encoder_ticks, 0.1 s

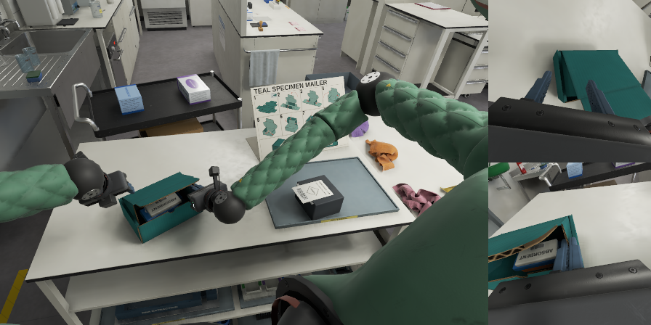R joints 82 20 -120 110 -5 -74 115, 756 95 100, 90 25 -36, 25 -97 -3, 2. L joints 100 66 -122 122 49 -42 76, 729 312 175, 55 -22 -81, -6 -97 22, 63. Torso joints 824. Base. Camera 43 235 774, 72 -32 -62, -39 -92 2
2978,2276,682,3302,1986,1206,3362,2,3188,2794,657,3438,2610,1572,2914,63,824,0,0,2048

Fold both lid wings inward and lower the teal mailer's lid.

2984,2275,687,3307,2004,1202,3356,3,3208,2756,650,3361,2884,1623,2690,72,821,0,0,2048
